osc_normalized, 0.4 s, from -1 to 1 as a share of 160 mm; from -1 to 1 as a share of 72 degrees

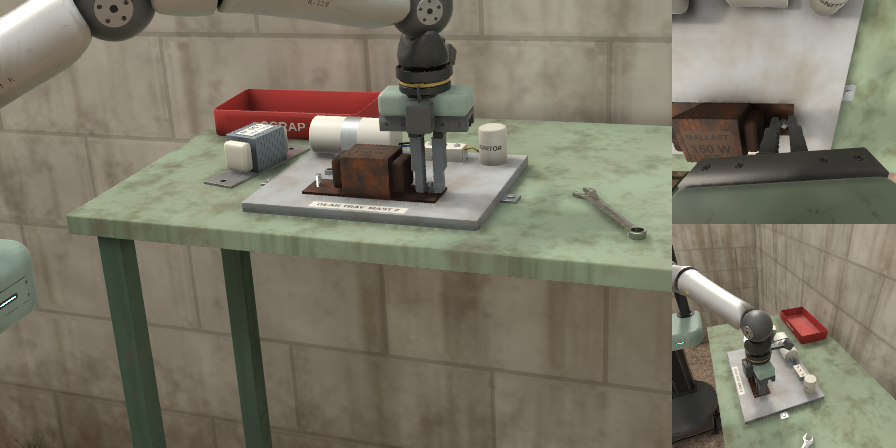R 628 377 914, 0 0 -100, 99 10 0, 13. Camera 1071 -877 1388, -39 84 -37, 92 39 -8

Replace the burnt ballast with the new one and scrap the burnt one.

[-0.001, -0.001, -0.001, 0.000, 0.001, 0.074, 1.00]
